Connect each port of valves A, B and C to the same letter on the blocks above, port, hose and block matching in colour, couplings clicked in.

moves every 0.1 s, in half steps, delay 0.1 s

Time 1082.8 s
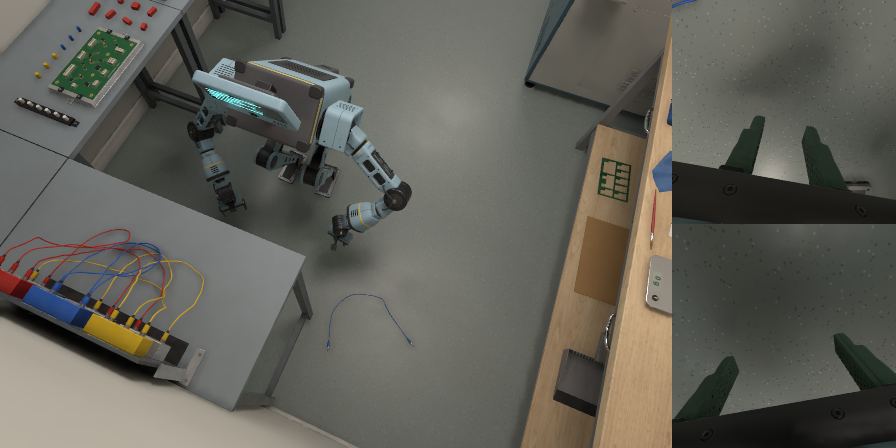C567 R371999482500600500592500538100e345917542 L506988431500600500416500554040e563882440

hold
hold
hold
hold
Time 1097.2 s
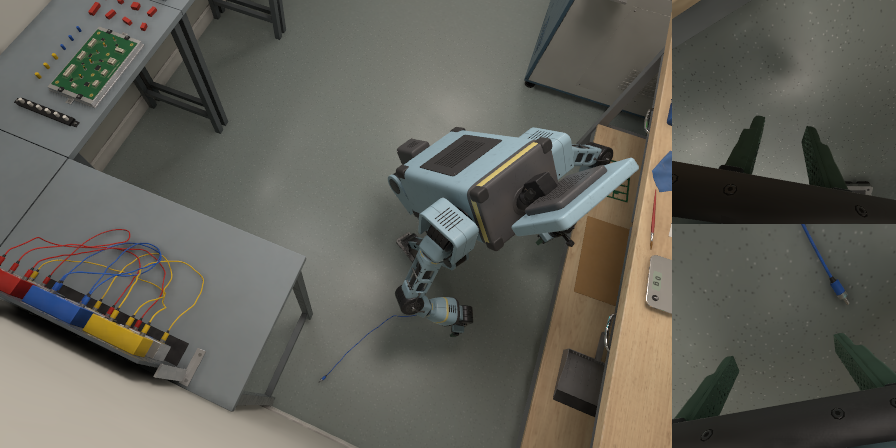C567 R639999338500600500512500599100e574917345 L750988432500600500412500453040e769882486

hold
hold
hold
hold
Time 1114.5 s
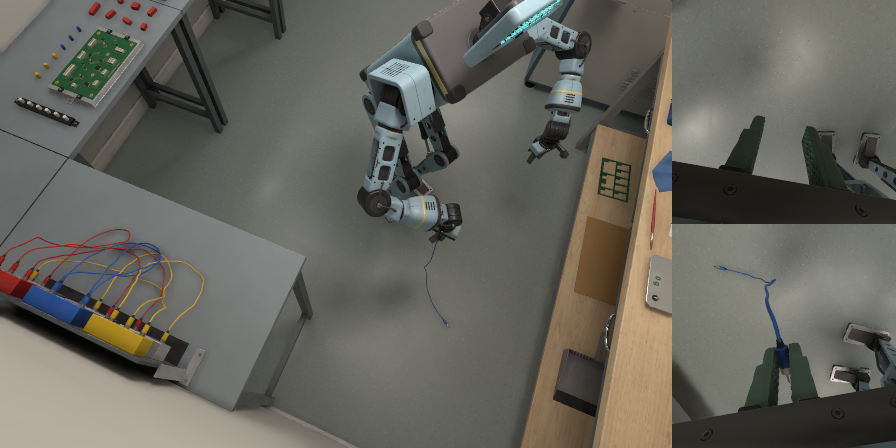C567 R606906406501600499412501548012e534823408 L717906496500600500412500453040e723806559

R500458500e499460504 L500460500e494460501
R500460500e501458506 L500460500e494460501
R500460500e500458507 L500460500e493460503
R500460500e502458508 L500460500e492460502
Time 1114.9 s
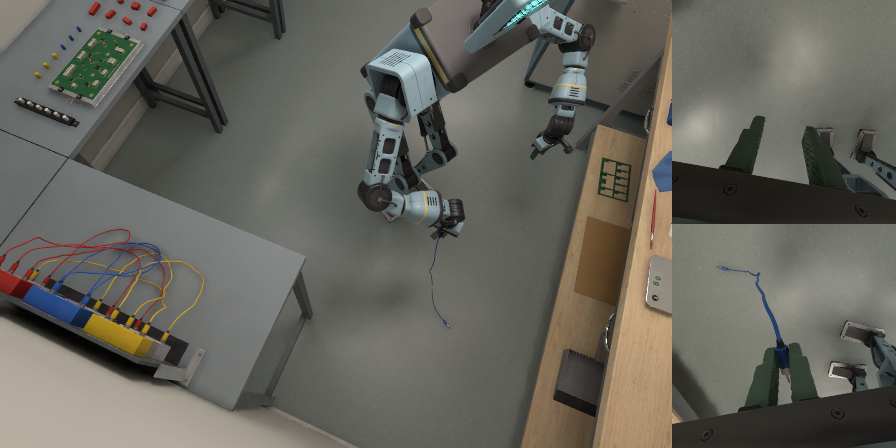C567 R606898406500600499412501548012e534814409 L717898497500600500412500453040e722797560

R499464502e502458511 L499466502e491462499
R499472502e506460513 L499472502e488464497
R498480503e504470512 L499480502e489474498
R499486502502500501500e502484508 L499486502e493486500
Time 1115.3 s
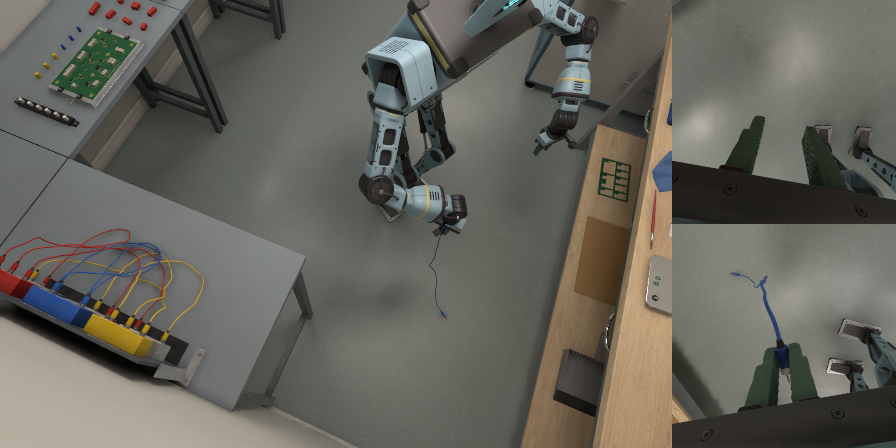C567 R606890407500600499412501548012e535805411 L717890497500600500412500453040e720789559

R498494503e499496504 L496494502e496496502
R499496502 L499496502500500500500e498500503
hold
hold
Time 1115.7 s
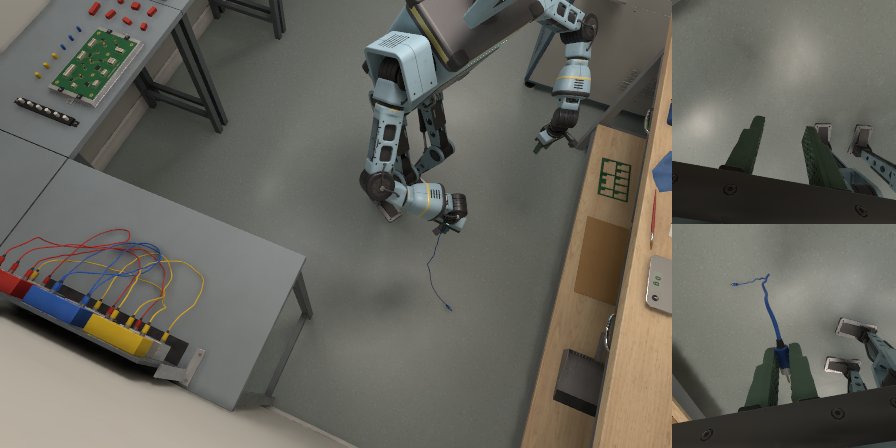C567 R605889407500600500412500548012e535803413 L716889497500600500412500453040e719788560

hold
hold
R501492498500506500500 L501492498498498499500
R503486499500512500500 L501482498498494496500
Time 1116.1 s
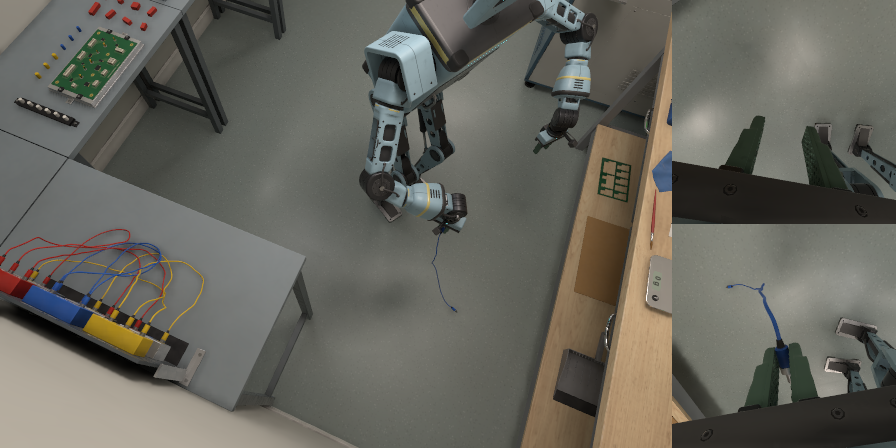C567 R605889407500600500412500548012e535803413 L716889497500600500412500453040e719788560

R505476503500522500500 L501470496496488495500
R507468504500530500500 L499460494494484494500
R508462503500536500500 L502454494492482490500
R508460503500538500500 L499452494492482490500
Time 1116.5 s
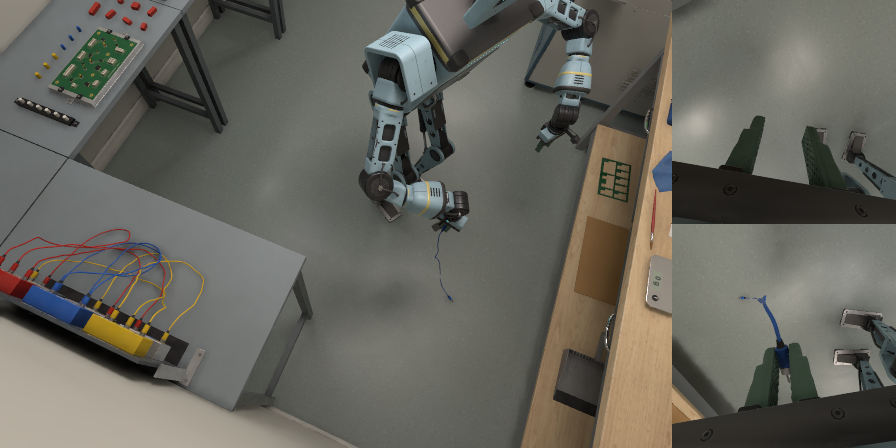C567 R606884408500600500420500561012e534802413 L716883497504600497416502446040e720785563

R508460505500538500500 L500452493492482490500
R508460505500538500500 L502452494492482490500
R509460504500538500500 L502452494492480490500
R509460504500538500500 L501450496492480490500
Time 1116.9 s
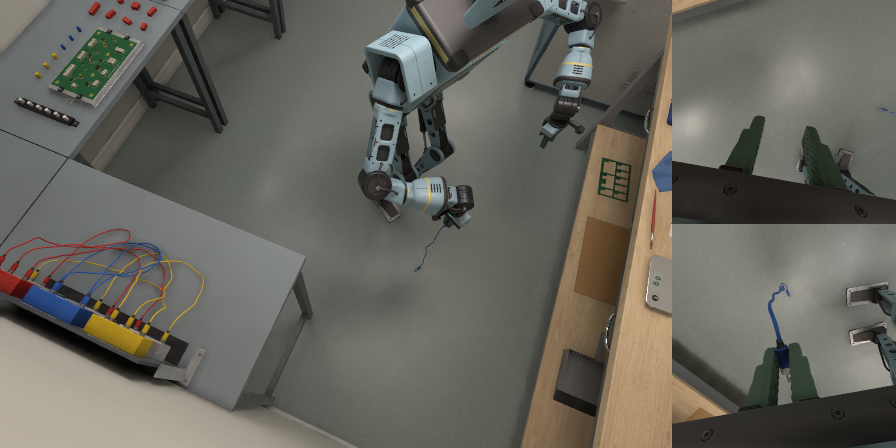C567 R608876409500600500441500581012e533802413 L716873495512599492424504435040e721781567

R508462505500538500500 L499452494491482492500
R508462505500536500500 L500452493493482493500
R508460505500536500500 L502452494494482491500
R508460505500538500500 L501452496492482490500
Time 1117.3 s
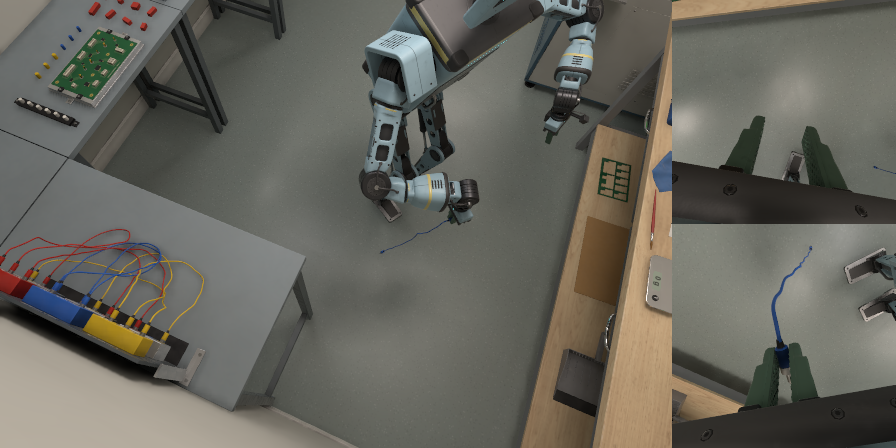C567 R610867410500600500466500594012e533803413 L716862494520597489435505424040e721778570

R507462504500538500500 L501452496492480490500
R508460503500538500500 L501452496492480490500
R509460504500538500500 L502450494492482490500
R508460505500538500500 L502450494492482490500
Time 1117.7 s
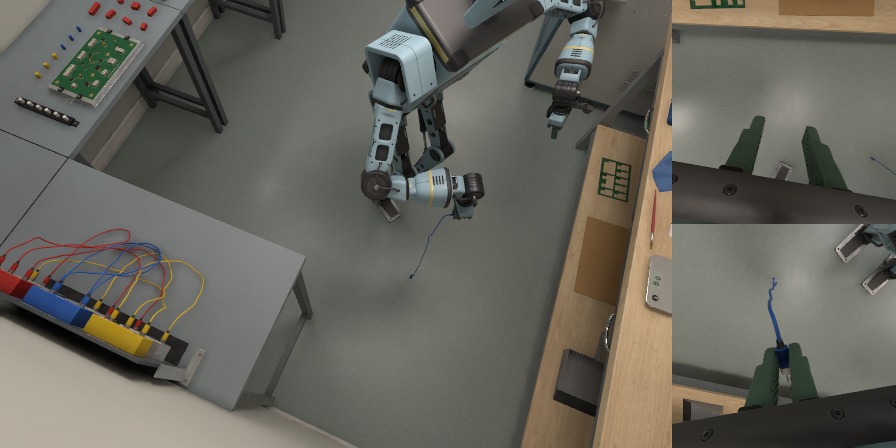C567 R611859411500600500494500600012e534804414 L717852493529595487447504415040e722776572

R508462505500538500500 L501452496492482490500
R508462505500538500500 L499452497494480491500
R508462505500536500500 L501452496494480491500
R509462504500536500500e514494490 L501452496492482490490
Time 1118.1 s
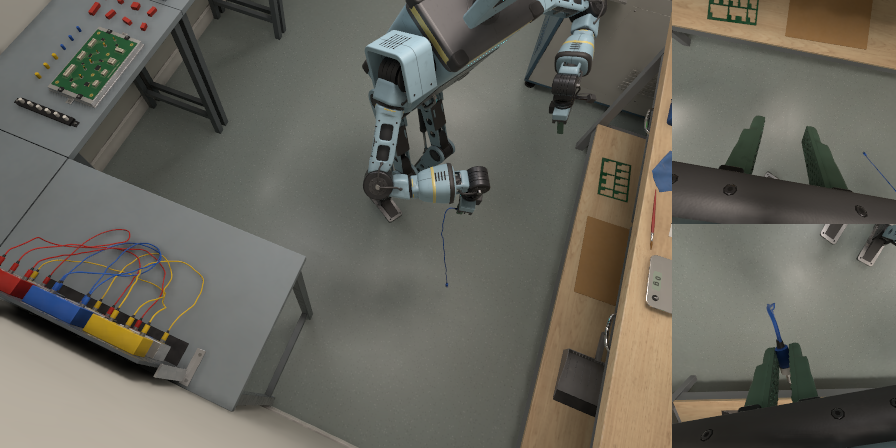C567 R613850412500600500523501597012e537805414 L717841492538592486459502409040e722775571

R511466505500538500500e513480477 L501454496493482488500
R511468505502538501500e513474473 L501456498496482488500
R513470506502538501500e514472471 L501458498499482487500
R513470506500538500500e514470471 L502460501500480488500
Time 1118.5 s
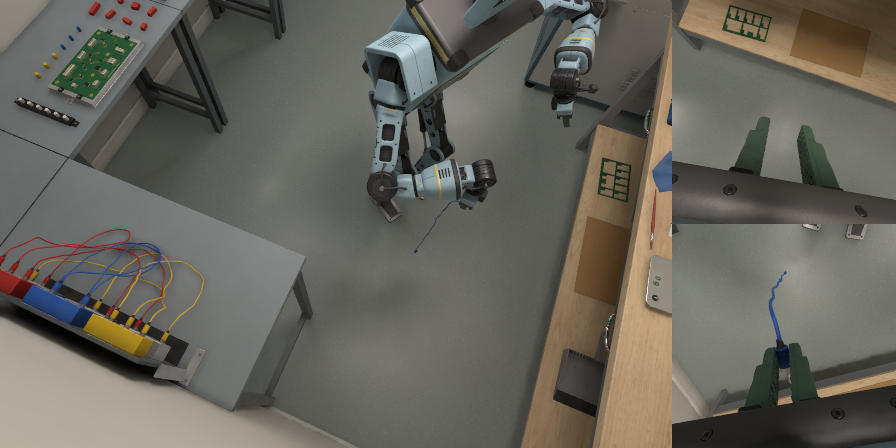C567 R615843413500600500549501587012e540802411 L717831492547587487473501404030e723775569

R513470506501538498500e513468473 L502462501500480488500
R514470504501538498500e513468473 L502462501502482487500
R513472506500538500500e516466472 L500462500502482487500e506502461
R511472505500538500500e515466474 L500462500502482487500e517476456
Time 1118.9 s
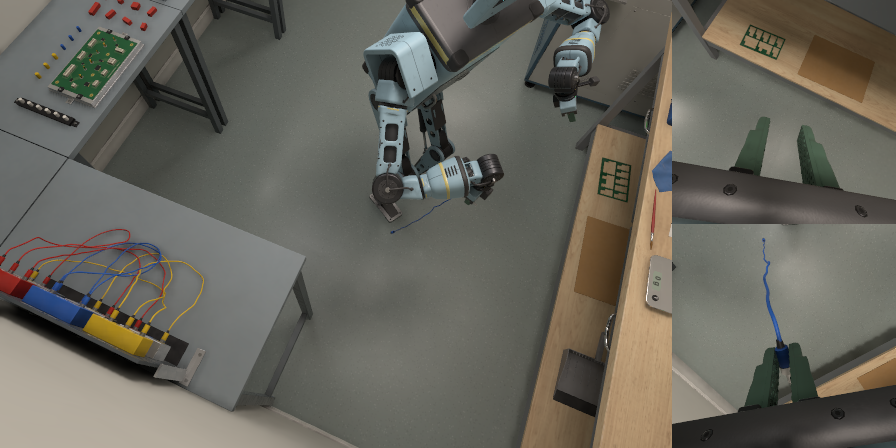C567 R618836414500600500572500570012e543795405 L717822492556583495487503401030e724777563

R511474505500534500500e514468478 L500466500500484488500e527442451
R509478504503528499500e514474483 L500470500501486491500e529424452
R509478504503526499500e512482489 L501472503501486491500e525420452
R511474505500532500500e514478485 L501468503501484491500e519412446
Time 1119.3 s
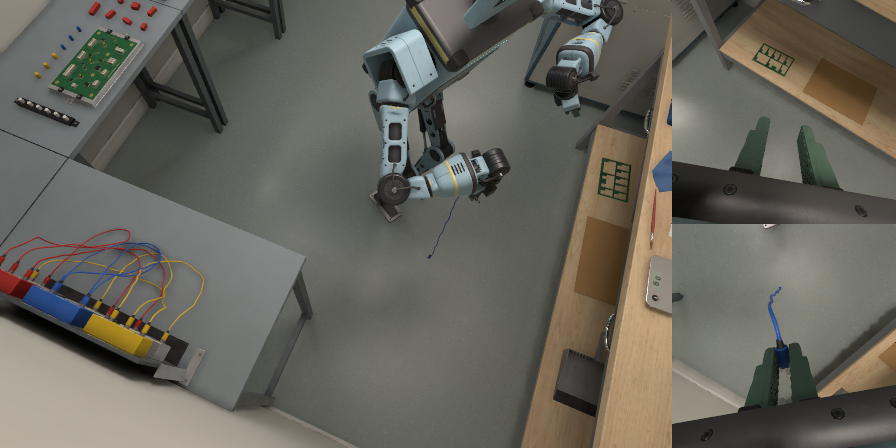C567 R620831415500600500587500550012e546789400 L717815492563577502499504400030e728767553

R512472508500536500500e518468480 L501462503502482489500e512408441
R513470506500538500500e518466483 L501458503503480488500e505412441
R513470506500538500500e517468485 L501458503502480487500e499418444
R513472506500538500500e519470486 L499460502500482488500e492424450
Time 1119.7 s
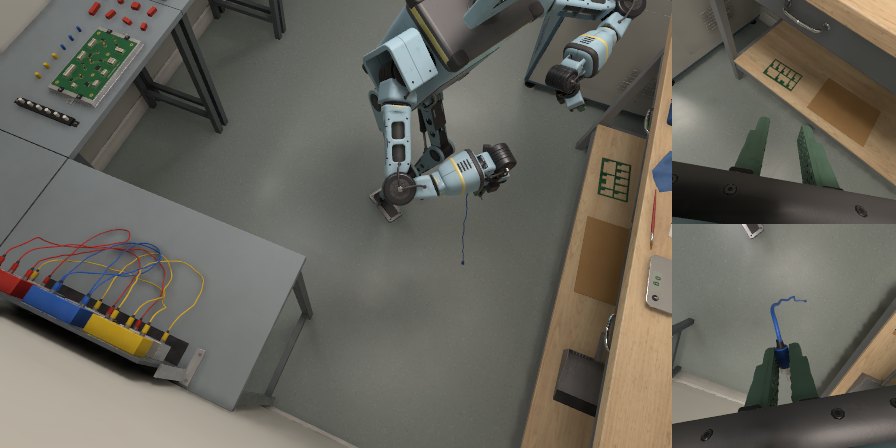C567 R623825416500600500597500525012e549783397 L717807492569572511512504401030e731749541

R513472506500538500500e517470485 L499462502500482488500e489432455
R513470506500538500500e518470488 L502458501502480487500e485434457
R513470506501538498500e517478492 L501458503502480487500e483438460
R513472506503536499500e516478494 L499460502500482488500e480444465
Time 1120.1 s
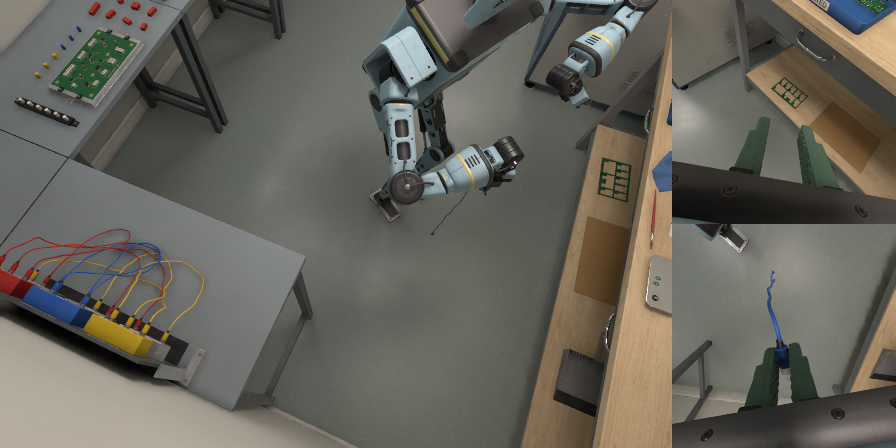C567 R626819417500600500600500497012e553776394 L717798493573564522526503404030e729733530

R511474505502532501500e515474491 L499466502500484488500e481454471
R508480503500524500500e512480493 L499474502501488491500e485466478
R505490503500516500500e506492499 L499486502501492496500e490480486
R503494502e504498501
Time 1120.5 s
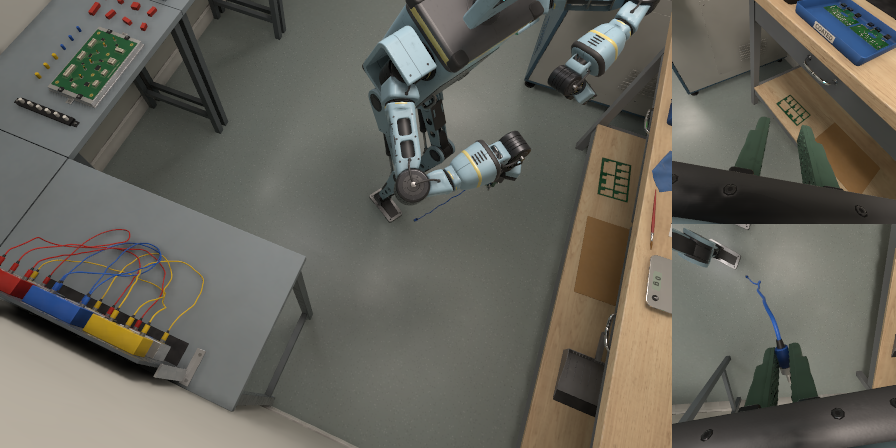C567 R628814418500600500596500474012e556771392 L717791493575558531538500407030e725723524

L500498500
R498502499500500500500
hold
hold
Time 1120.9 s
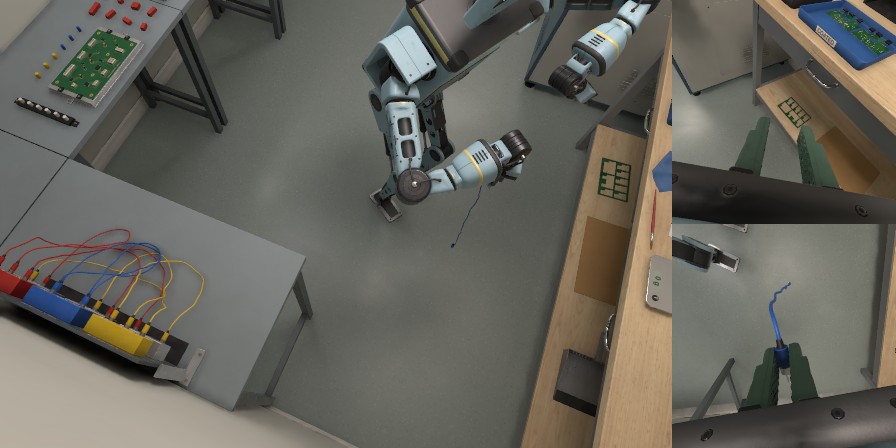C567 R628813419500600500596500471012e557771392 L717790493575558532539500408030e725722524

hold
hold
L501500498
hold
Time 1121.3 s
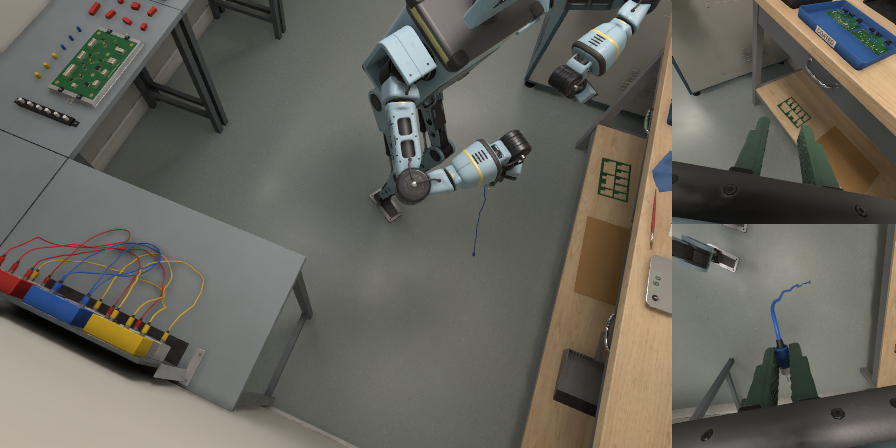C567 R628813418500600500596500471012e557771392 L717790493575558532539500408030e725722524

hold
hold
B501500499
B504498495
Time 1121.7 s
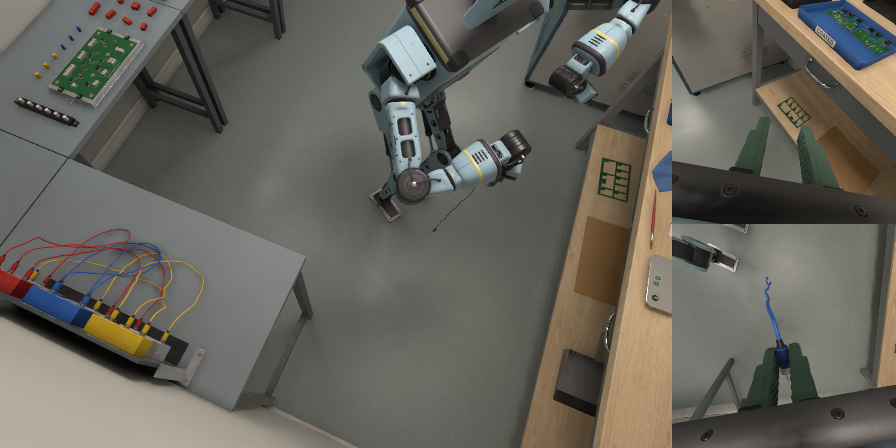C567 R628813418500600500596500471012e557771392 L717790493575558532539500408030e725722524

B510496487
R501500498 B517493478
L501502496 B524490468
L501502496 B531487459
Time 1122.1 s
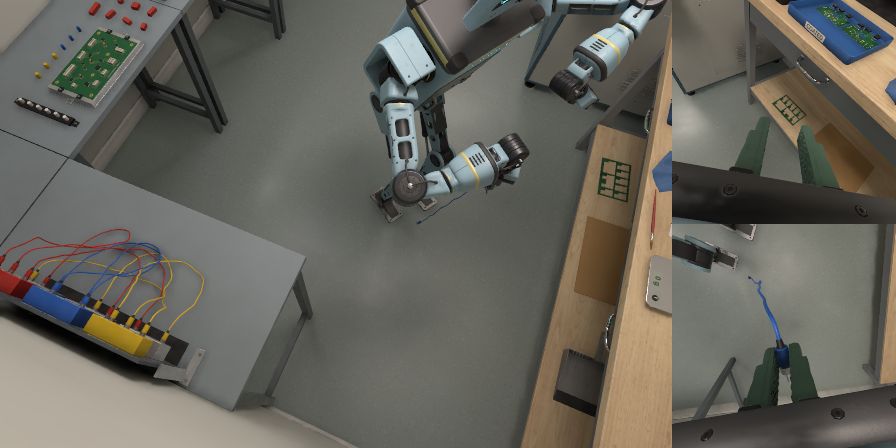C567 R626813414500600500594500467012e553771389 L717790485576558529535499407030e726722515

B537484451
B542481444
B546478438
B550476432
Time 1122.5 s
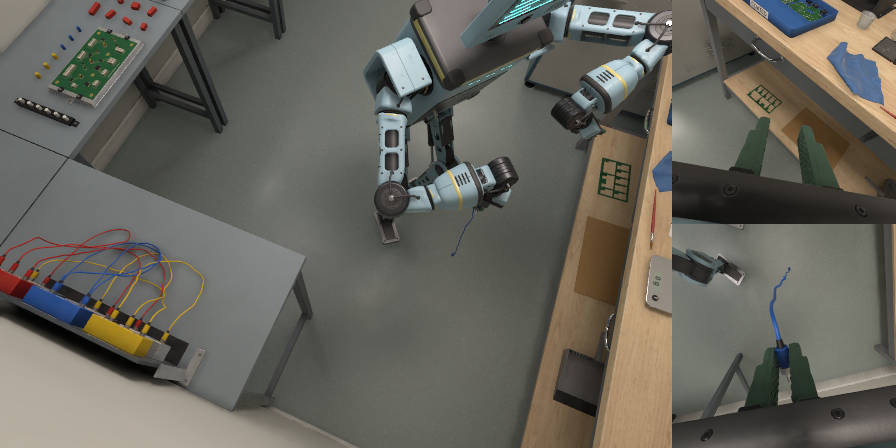C567 R614813393500600500589500454012e539771380 L715790451580558518522500402030e727722479

B553474427
B556473423
B558472420
B559472419
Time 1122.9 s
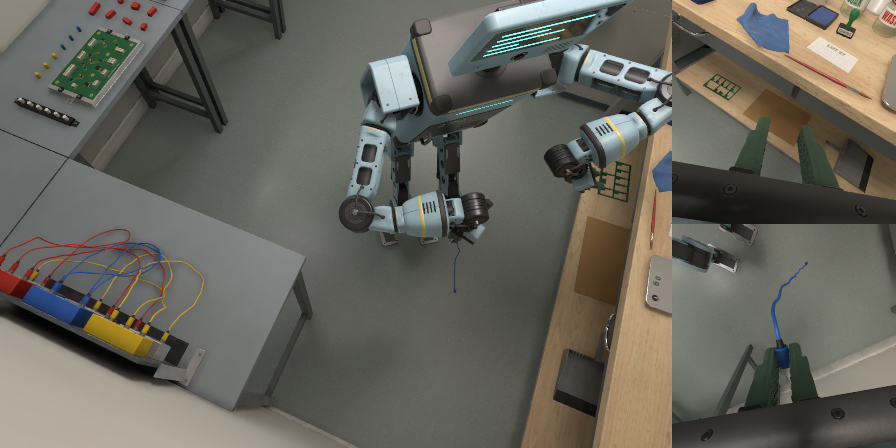C567 R590813366500600500577500436012e514771369 L701790400582558500500500400030e720722425

B559471419
B558471419
B557472421
B555474424
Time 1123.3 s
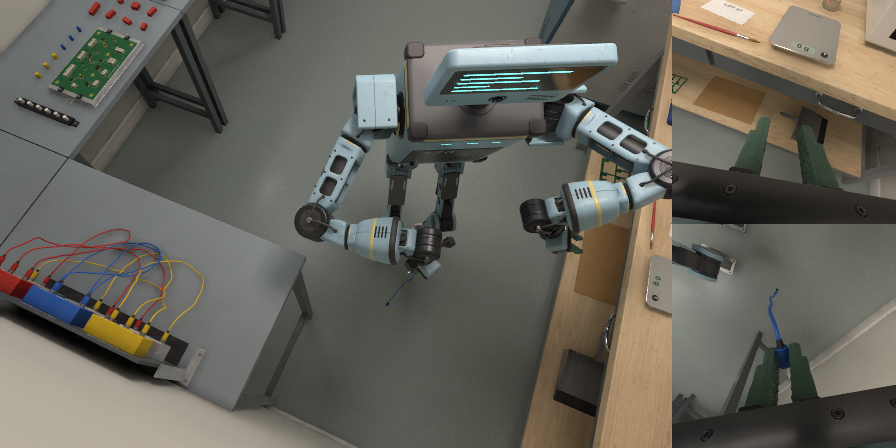C567 R558813342500600500559500419012e484771364 L673790349579558480476500403030e697722369

B553475429
B549477434
B544479439
B539482446
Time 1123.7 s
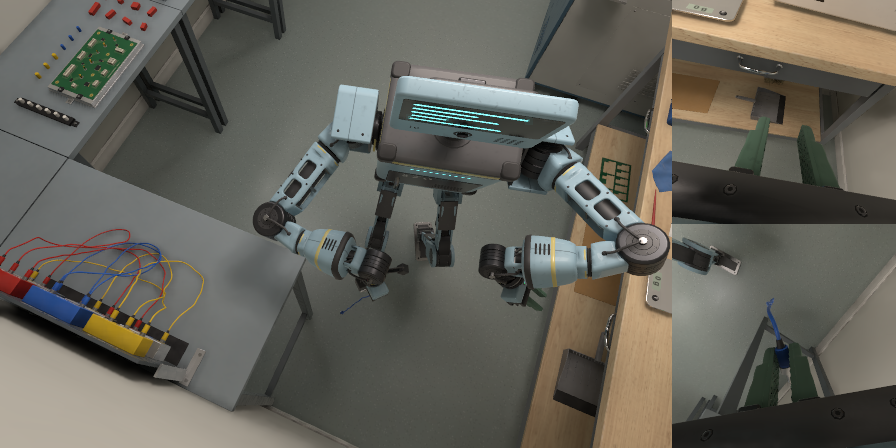C567 R524813328500600500540500408012e457771366 L638790310573558464456500410030e666722324

B534485454
L503500502500500500500 B528488462
B522491470
B515494480
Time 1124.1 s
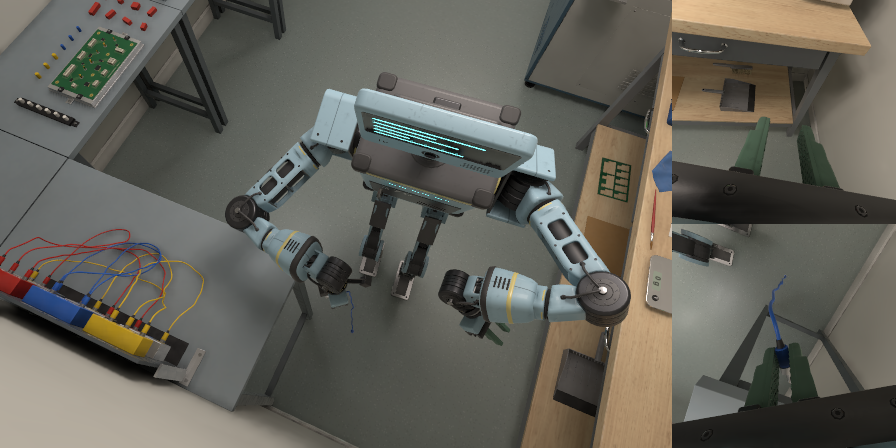C567 R501813324500600500526500403012e440771371 L611790289567558453443500418030e641722299

B508497490
hold
hold
hold
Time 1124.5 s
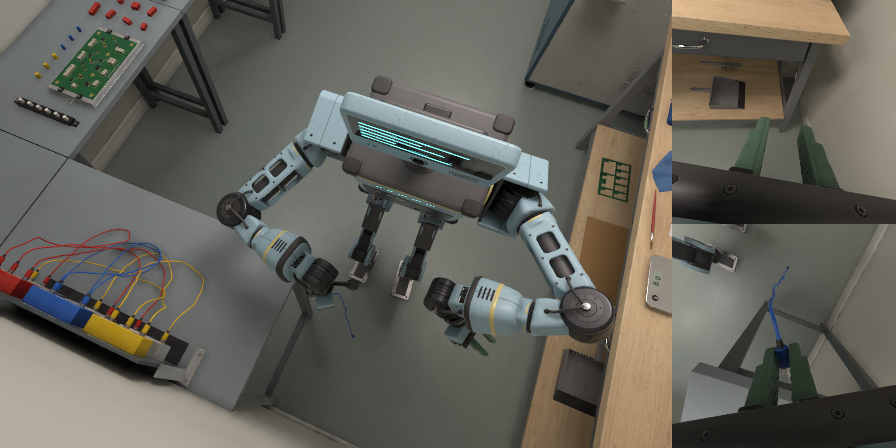C567 R494813323500600500522500403012e436771372 L603790284565558451440500420030e633722292

hold
hold
hold
hold
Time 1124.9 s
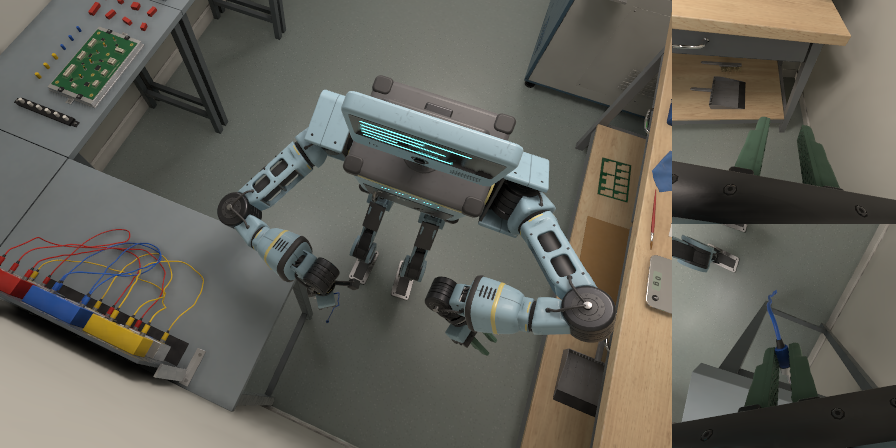C567 R495813323500600500522500403012e436771372 L604790284565558451440500420030e634722293

hold
hold
B500498500
B500495500
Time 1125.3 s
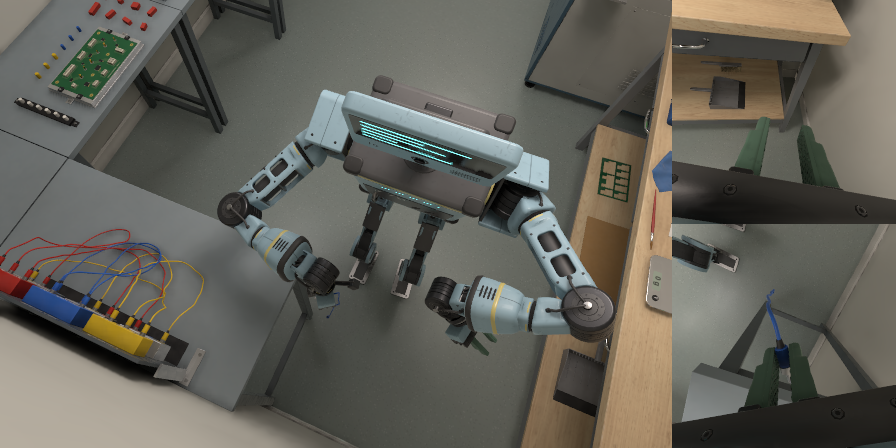C567 R495813323500600500522500403012e436771372 L604790284565558451440500420030e634722293

B500492500
B500491500
B500489500
B500487500
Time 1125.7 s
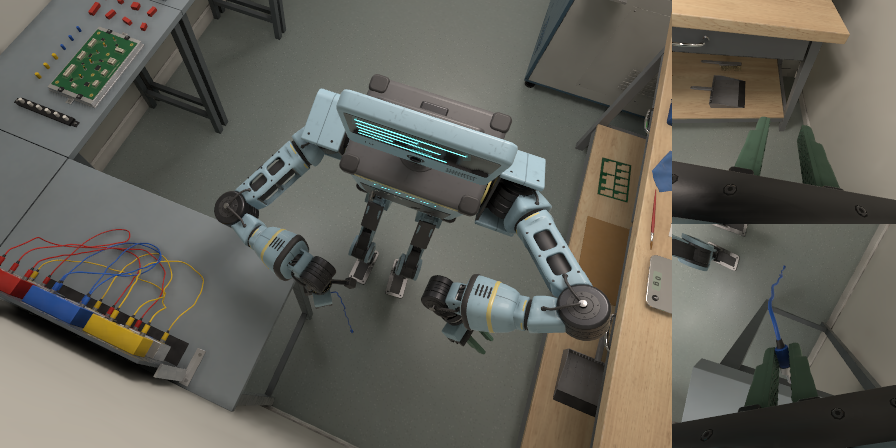C567 R492813324500600500522500403012e433771373 L601790285565558451440500420030e631722294

B500485500
B500484500
B500482500
B500480500
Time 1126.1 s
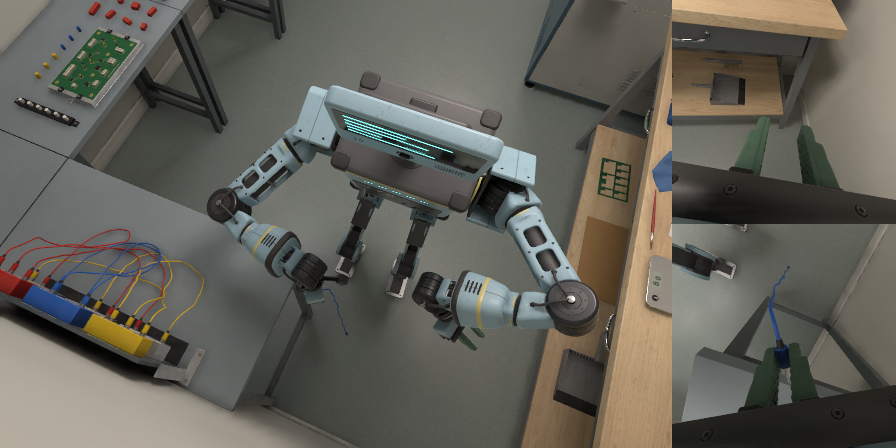C567 R486813327500600500522500403012e427771375 L595790287565558451440500420030e625722296

B500478500
B500476500
B501474500
B501473500
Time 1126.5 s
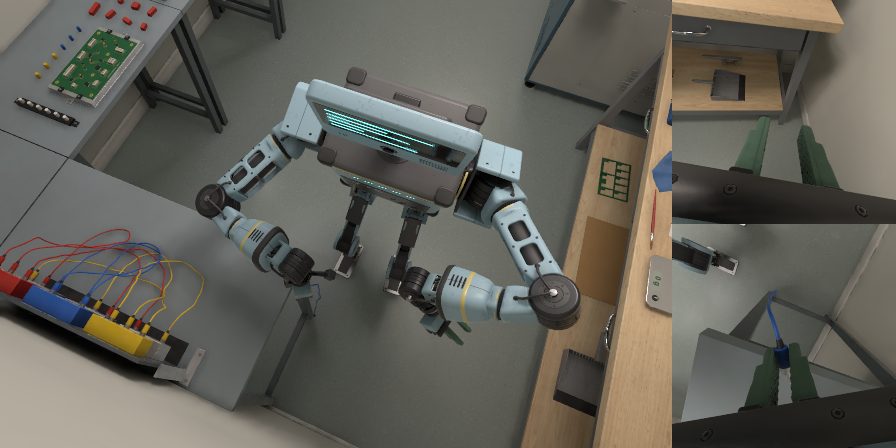C567 R477813330500600500522500403012e419771379 L587790291565558451440500420030e617722300

B500471500
B500470499
B500469499
B500467500
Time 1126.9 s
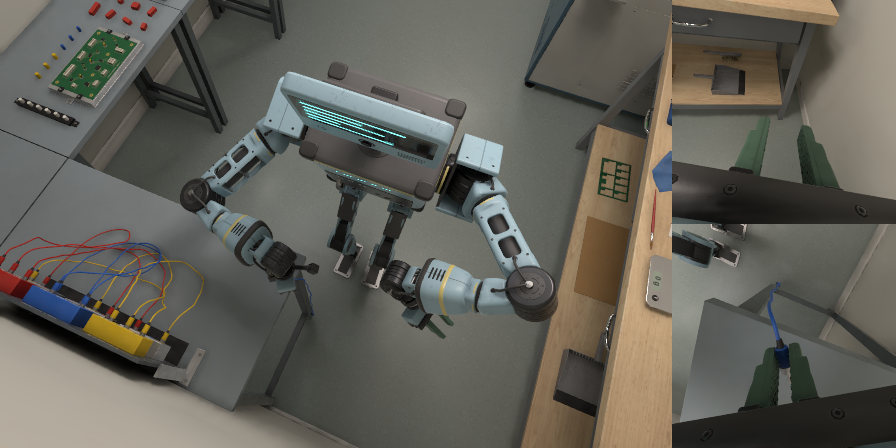C567 R466813335500600500522500403012e407771383 L575790295565558451440500420030e605722304

B501466500
B501465500
B500464500
B500463500
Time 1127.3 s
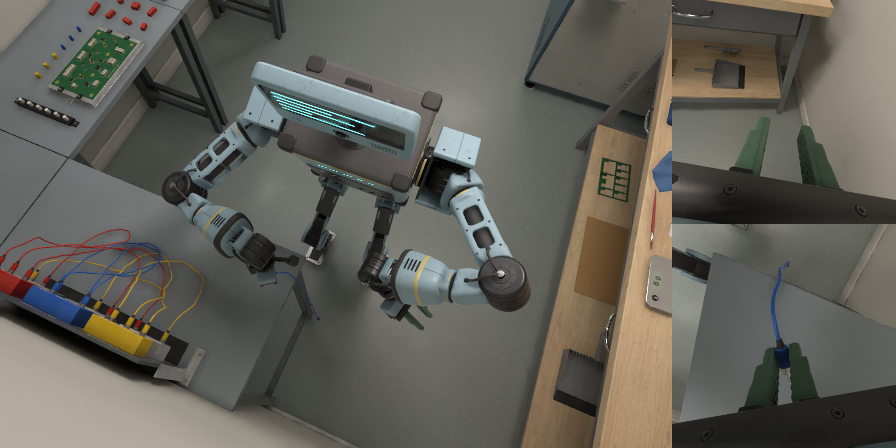C567 R452813340500600500522500403012e393771389 L561790301565558451440500420030e591722309

B500462500
B501462500
B501461500
B500460499
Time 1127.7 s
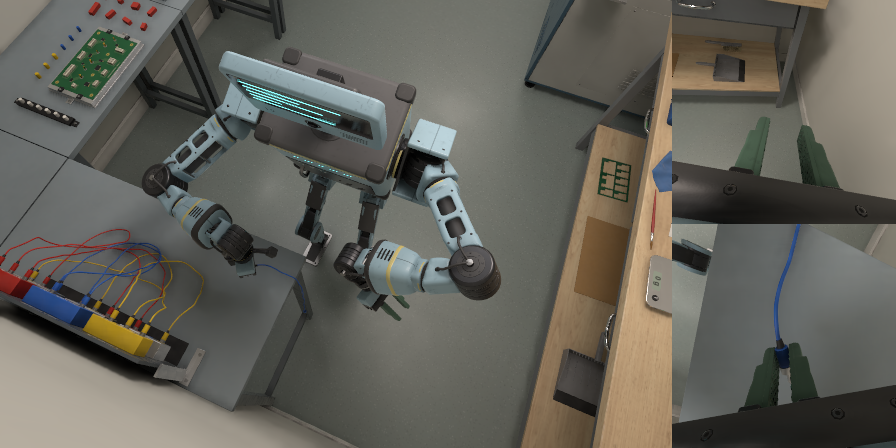C567 R437813346500600500522500403012e378771395 L546790307565558451440500420030e576722315

B500460499
B500460500
B501459500
B501459500
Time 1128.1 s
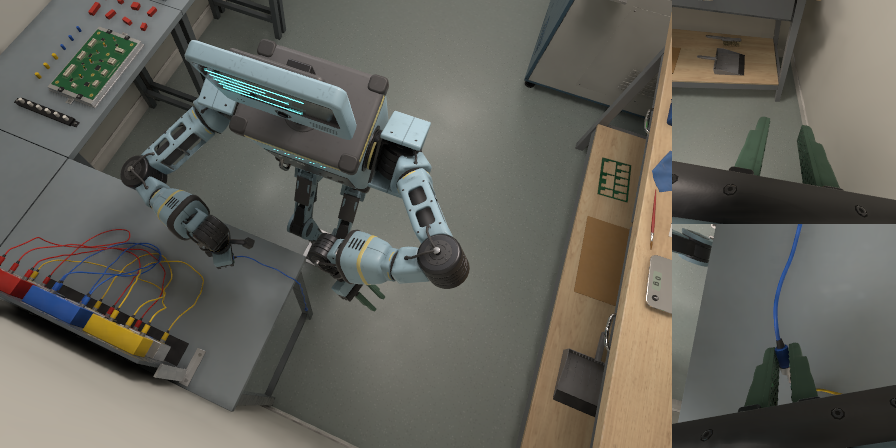C567 R421813353500600500522500402012e362771402 L530790313565558451440500420030e560722322

B501459500
B500460500
B500460500
B500460500
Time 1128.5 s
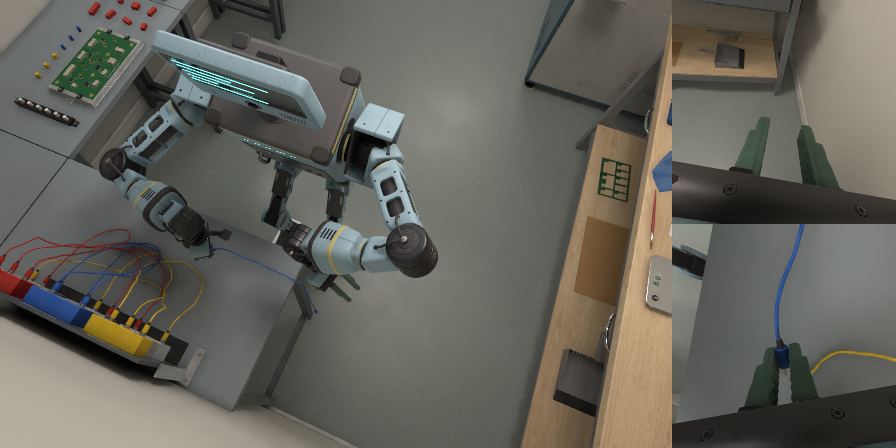C567 R404813359500600500522500402012e345771408 L513790319565558451440500420030e543722328

B500460499
B501460499
B501461500
B500462500
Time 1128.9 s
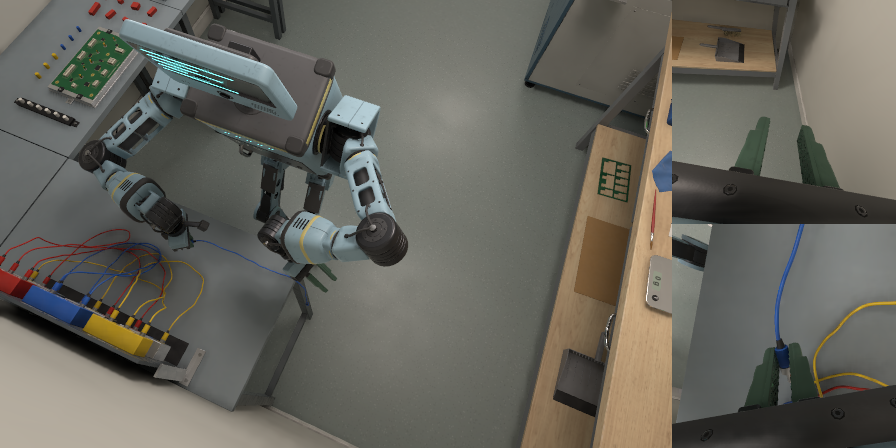C567 R388813366500600500522500402012e329771415 L497790326565558451440500420030e527722334

B500463500
B500464500
B501465500
B501466500
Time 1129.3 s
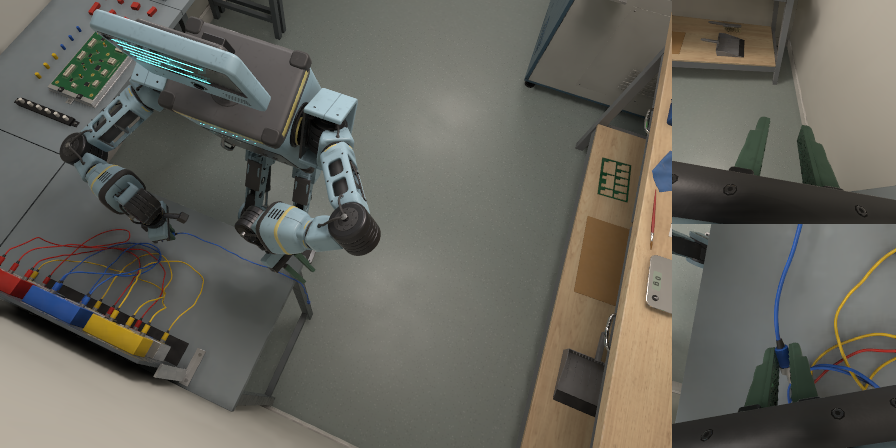C567 R373813372500600500522500402012e314771421 L482790332565558451440500420030e512722341

B500467500
B500468500
B500469499
B500470499
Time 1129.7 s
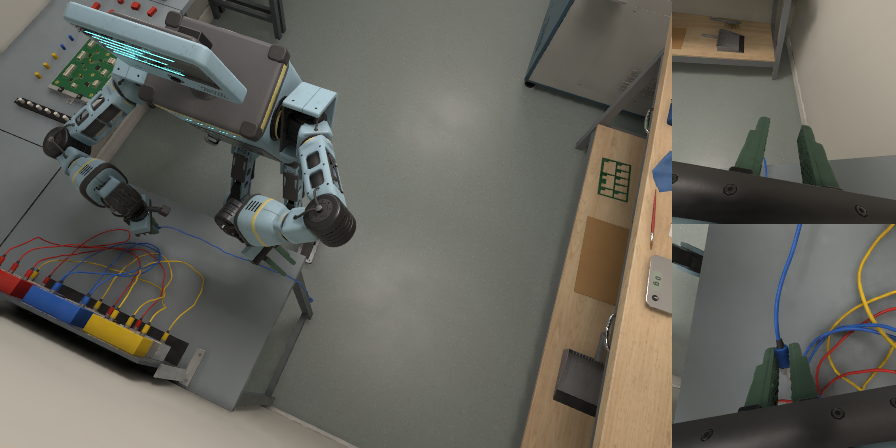C567 R359813377500600500522500402012e301771426 L468790337565558451440500420030e498722346

B501472500
B501474500
B500476500
B500478500
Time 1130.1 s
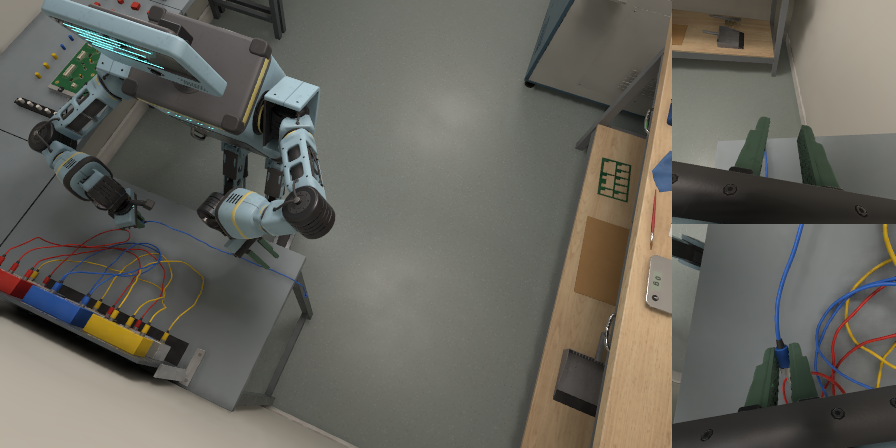C567 R347813382500600500522500402012e289771431 L456790342565558450439500420030e487722350

B500479500
B500480500
B500482500
B500485500
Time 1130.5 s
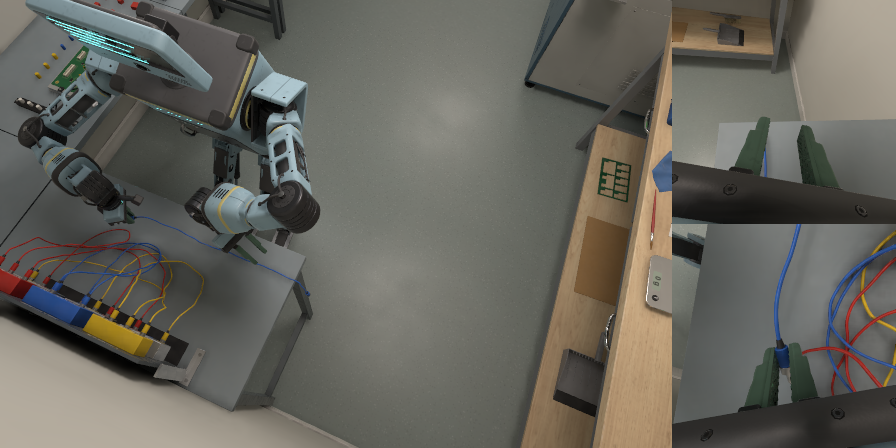C567 R339813385500600500522500402012e281771434 L448790345565558450439500420030e478722354

B500487500
B500489500
B501490500
B501492500
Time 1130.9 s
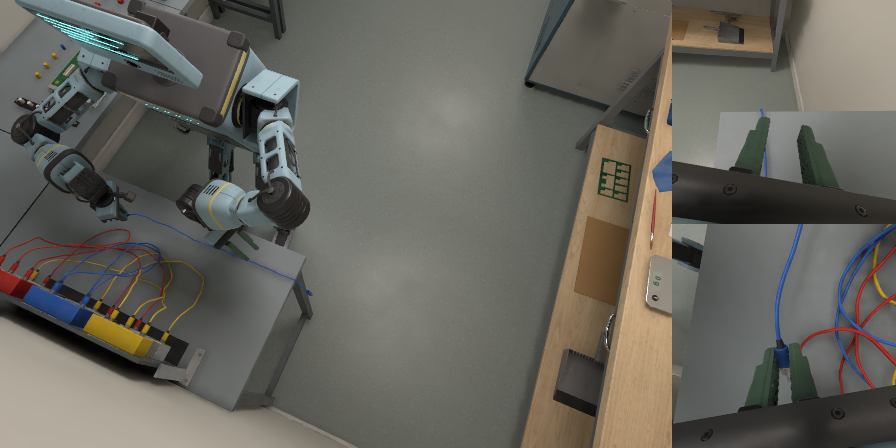C567 R334813388500600500522500402012e275771437 L442790348565558450439500420030e472722356

B500494500
B500497500
hold
hold
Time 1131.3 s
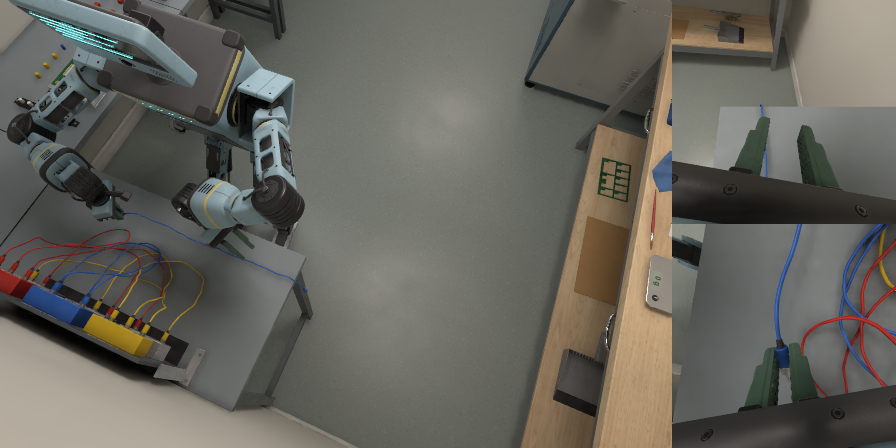C567 R331813389500600500522500402012e273771437 L440790348565558450439500420030e470722357

hold
hold
hold
hold
